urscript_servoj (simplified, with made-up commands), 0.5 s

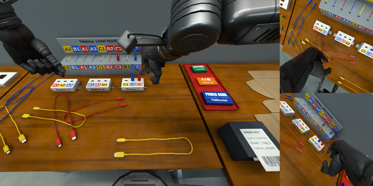R joints 145 30 -107 116 90 -66 71, 481 -44 178, 0 0 -100, 96 29 0, 15, tips 17 26 106, 17 68 108, 6 43 74, -10 40 66, -22 39 60. L joints 140 56 -102 94 119 -104 105, 470 250 214, -30 -63 -72, -30 -65 70, 10, tips 15 -28 124, 15 -65 125, 6 -43 74, -10 -40 66, -21 -39 60. Torso joints 136. Base. Head 0 36. Camera 200 -7 423, 65 0 -76, 0 -100 -1
right: servoj([2.5383, 0.5256, -1.8631, 2.0177, 1.5631, -1.1465, 1.2411])
right: rq_move(215)
right: set_thumb([0.017, 0.026, 0.106])
right: set_index([0.017, 0.068, 0.108])
right: set_middle([0.006, 0.043, 0.074])
right: set_ring([-0.010, 0.040, 0.066])
right: set_little([-0.022, 0.039, 0.060])
left: servoj([2.4366, 0.9769, -1.7820, 1.6320, 2.0714, -1.8195, 1.8396])
left: rq_move(227)
left: set_thumb([0.015, -0.028, 0.124])
left: set_index([0.015, -0.065, 0.125])
left: set_middle([0.006, -0.043, 0.074])
left: set_ring([-0.010, -0.040, 0.066])
left: set_little([-0.021, -0.039, 0.060])
set_torso([0.136])
set_base([0.000, 0.000, 0.0000])
set_head([-0.0009, 0.6269])

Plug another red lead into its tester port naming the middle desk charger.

right: servoj([2.5369, 0.5386, -1.8652, 2.0243, 1.5603, -1.1432, 1.2361])
right: set_middle([0.007, 0.044, 0.073])
right: set_little([-0.021, 0.039, 0.060])
left: servoj([2.4379, 0.9660, -1.7807, 1.6322, 2.0751, -1.8184, 1.8516])
set_base([-0.001, 0.095, -0.0007])
set_head([-0.0030, 0.6266])
